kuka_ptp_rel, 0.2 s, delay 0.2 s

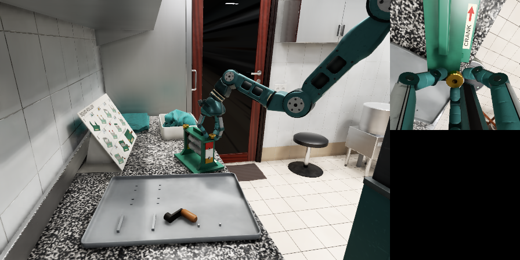R joints -42 27 83 24 -79 142, 419 364 1004, 0 -1 -100, -15 -99 1, 31, tips 0 -24 151, 20 12 152, -21 12 152. Torso joints 832. Base. Camera -487 631 1358, 92 -19 -33, -20 -98 1

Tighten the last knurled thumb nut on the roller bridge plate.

PTP_REL {A1 0.37, A2 5.27, A3 -9.81, A4 3.54, A5 -10.68, A6 -20.82}
GRIP(36.7)
SET_index({index_x 1.2, index_y 0.3, index_z -0.3})
